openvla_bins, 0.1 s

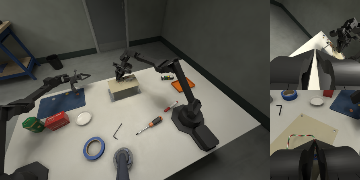R -132 -81 776, -40 88 24, -82 -47 34, 0. L -359 -110 812, 85 -20 48, 50 2 -87, 3. Camera 664, 0 -64 -77

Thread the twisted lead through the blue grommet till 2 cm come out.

127 128 127 132 129 127 0 128 128 128 128 128 128 13
